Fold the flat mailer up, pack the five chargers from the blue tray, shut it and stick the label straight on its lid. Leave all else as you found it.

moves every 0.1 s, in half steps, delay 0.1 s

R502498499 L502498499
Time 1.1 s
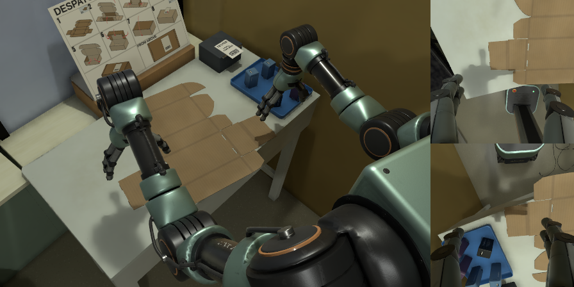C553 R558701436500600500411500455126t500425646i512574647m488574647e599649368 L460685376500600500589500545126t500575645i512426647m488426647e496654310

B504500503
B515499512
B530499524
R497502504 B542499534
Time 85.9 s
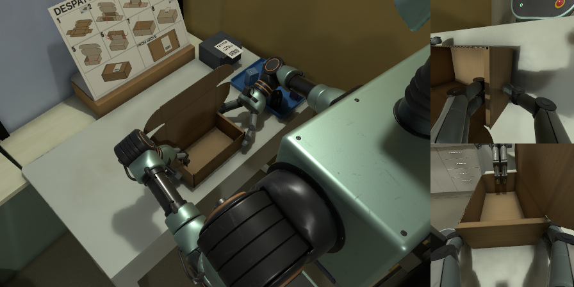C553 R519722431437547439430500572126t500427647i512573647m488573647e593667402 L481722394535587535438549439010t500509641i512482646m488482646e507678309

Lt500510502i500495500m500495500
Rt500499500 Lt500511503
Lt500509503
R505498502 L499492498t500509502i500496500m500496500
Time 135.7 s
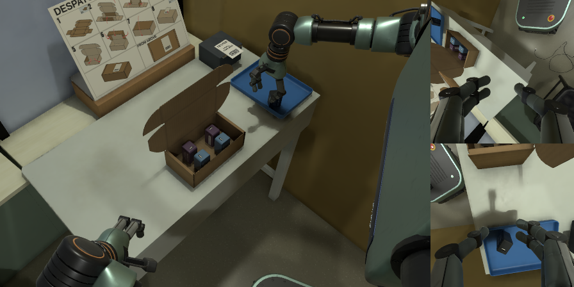C553 R548703453492600502437494577045t500468645i512531647m488530646e621622418 L465674317512587548479549416040t500529645i512472646m488472646e527649260

R531496529494538501500
R529498530494538501500
R529500530495540503500
R530506527496538502500
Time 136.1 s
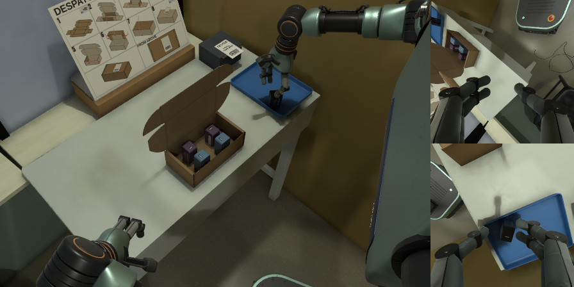C553 R554704461491600499465497594045t500468645i512531647m488530646e623616422 L465674317512587548479549416040t500529645i512472646m488472646e527649260

R526524523496534502500
R520542517496528502500
R511532508498516501500
hold
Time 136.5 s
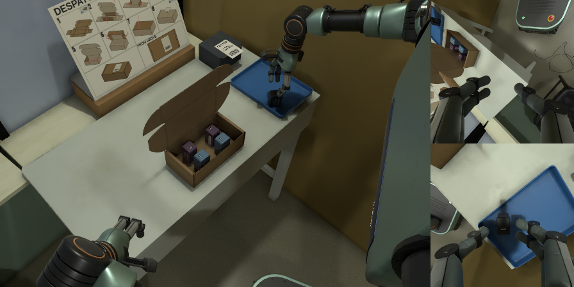C553 R559710466490599498487500599045t500468645i512531647m488530646e621619420 L465674317512587548479549415040t500529645i512472646m488472646e527649260

hold
hold
R501498497
R501502497500498500500
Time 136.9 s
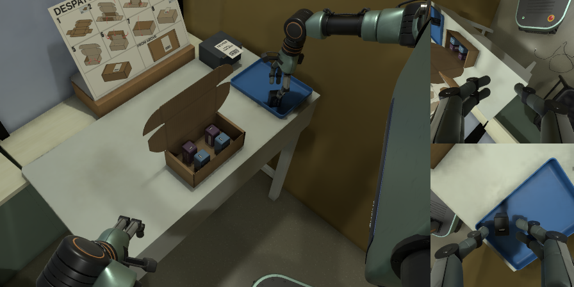C553 R559710466490599499488500599045t500468645i512531647m488530646e621619420 L465674317512587548479549415040t500529645i512472646m488472646e527649260

R504520498500494500500
R504540500500490500500
R502540499
R501528497
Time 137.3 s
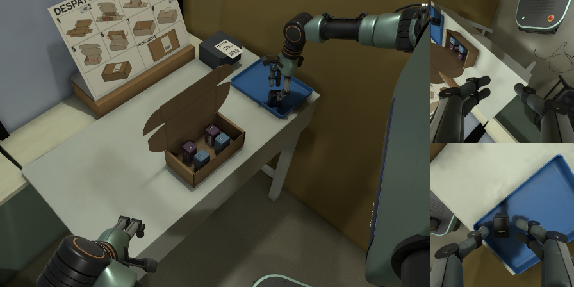C553 R560716466490599498483500599045t500468645i512531647m488530646e618624417 L465674317512587548479549415040t500529645i512472646m488472646e527649260

R501512497
hold
hold
Rt500504500i500496500m500496500
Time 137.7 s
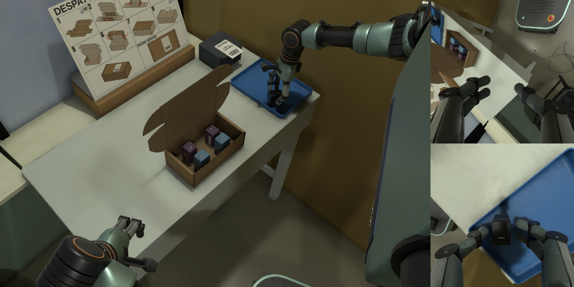C553 R560719466490599498483500599045t500468645i512531647m488530646e616626416 L465674317512587548479549415040t500529645i512472646m488472646e527649260

Rt500512500i500488500m500488500
Ri500488500
Rt500502500i500498500m500498500
Rt500508497i500494498m500494498
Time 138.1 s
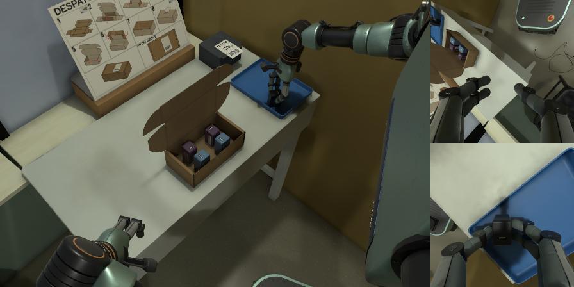C553 R560719466490599498483500599027t500477646i512522647m488521647e617626416 L465674317512587548479549415040t500529645i512472646m488472646e527649260

Rt500513495i500490497m500490497
Rt500517494i500486496m500487496
hold
R501496497
hold
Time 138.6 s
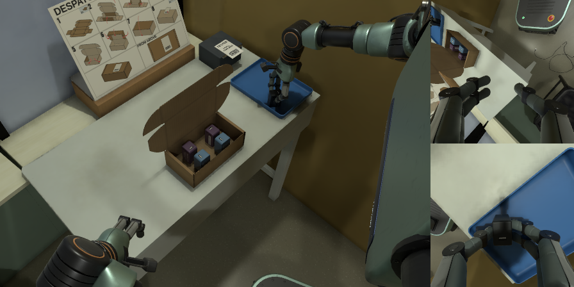C553 R560719466490599498483500599024t500479645i512521646m488520646e617626416 L465674317512587548479549415040t500529645i512472646m488472646e527649260

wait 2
R502490499
R502454499
R499414498500498500500
R493394490500490500500
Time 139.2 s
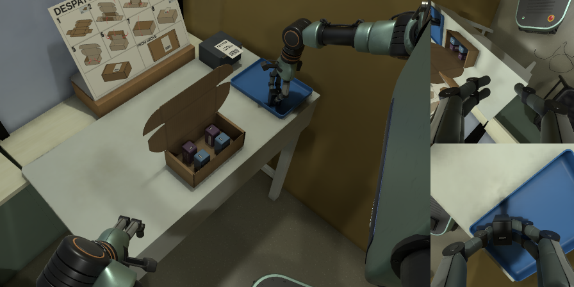C553 R560713466490599498483500599024t500480645i512521646m488520646e621619420 L465674317512587548479549415040t500529645i512472646m488472646e527649260

R482402478500482500500
R459432456500478500500
R435462437498478501500
R423486427498478501500
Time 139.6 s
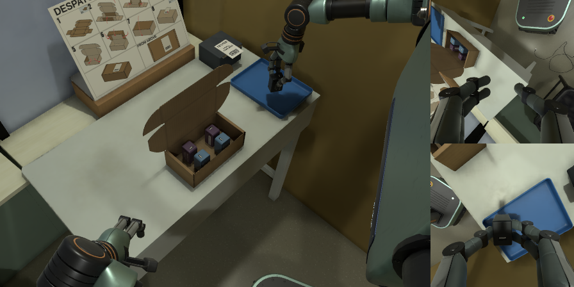C553 R554697460490599498471499596024t500480645i512521646m488520646e624611425 L465674317512587548479549415040t500529645i512472646m488472646e527649260

R423494427500478500500
R424496425500478500500
R424498425500478500500
R423498427500480500500
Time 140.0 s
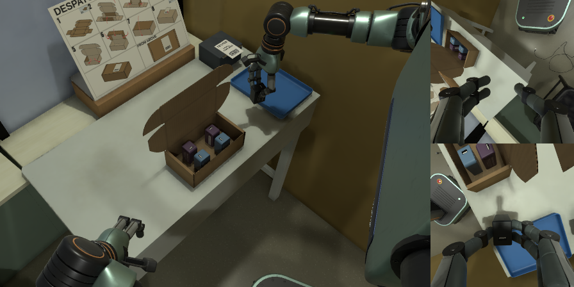C553 R537696445491599495456500590024t500480645i512521646m488520646e614628415 L465674317512587548479549415040t500529645i512472646m488472646e527649260

R423496427500480500500
R422496426500478500500
R423498427500478500500
R421498424500478500500
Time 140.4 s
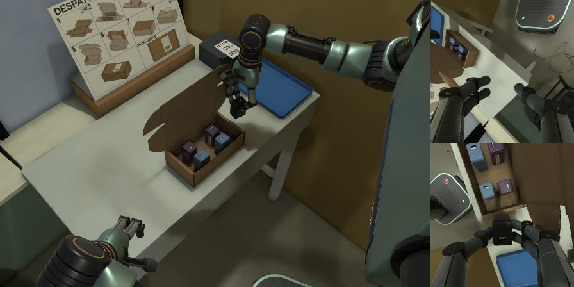C553 R521696430492599494443500582024t500480645i512521646m488520646e598642401 L465674317512587548479549415040t500529645i512472646m488472646e527649260

R424498425500478500500
R430506431500480500500
R438514438500482500500
R462510461
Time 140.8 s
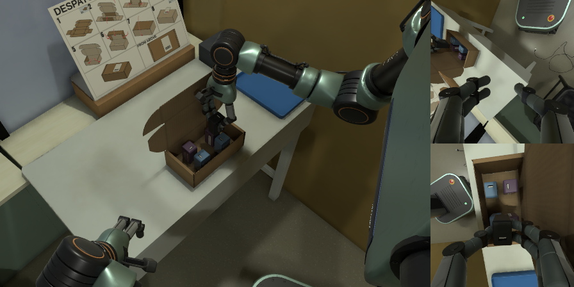C553 R506697415493599492431501572024t500480645i512521646m488520646e581647387 L465674317512587548479549415040t500529645i512472646m488472646e527649260

R485502485501496502500
R502498499
R504498500
hold
